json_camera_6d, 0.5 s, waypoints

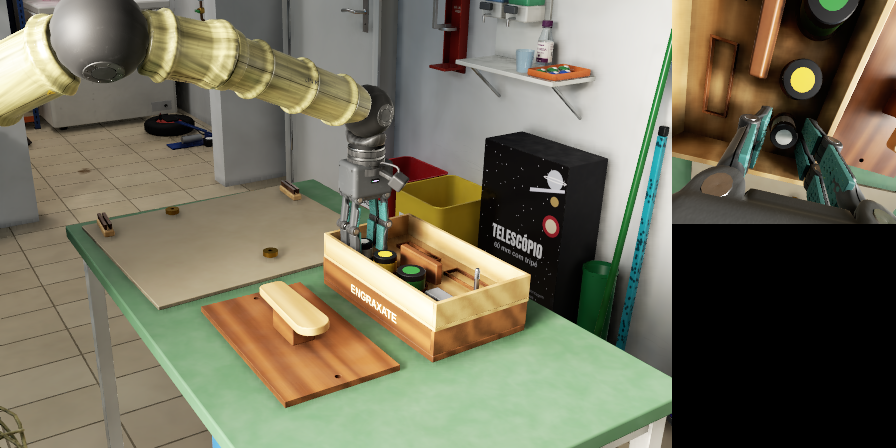R 49 29 1372, -1 93 36, -85 18 -49, 42. Camera 633, 0 -93 -37
{"arm": {"position": [0.049, 0.029, 1.372], "rotation": [0.528, 0.313, -0.790, -0.849, 0.184, -0.495], "gripper": 0.042}}

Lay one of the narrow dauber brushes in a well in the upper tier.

{"arm": {"position": [0.039, -0.054, 1.374], "rotation": [0.520, 0.315, -0.794, -0.854, 0.183, -0.487], "gripper": 0.039}}
